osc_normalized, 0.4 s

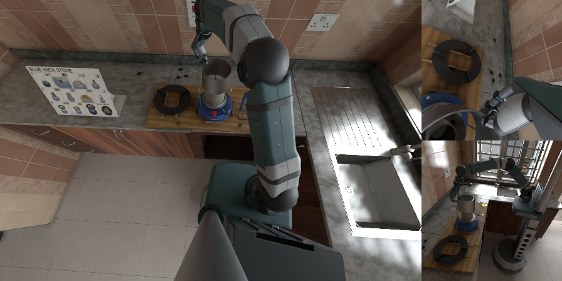R 611 340 340, -1 -37 -93, 50 80 -33, 0, tips 15 40 124, 25 52 125, 6 52 124. Base. Head 12 67. Camera -2 185 831, 38 8 -92, 20 -98 0

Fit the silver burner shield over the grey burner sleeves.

[0.003, 0.001, -0.030, 0.000, 0.000, 0.000, 1.00, 0.000, 0.000, 0.000, 0.000, 0.000, 0.000, 0.000, 0.000, 0.000, 0.000, 0.000, 0.000, 0.000, 0.000]
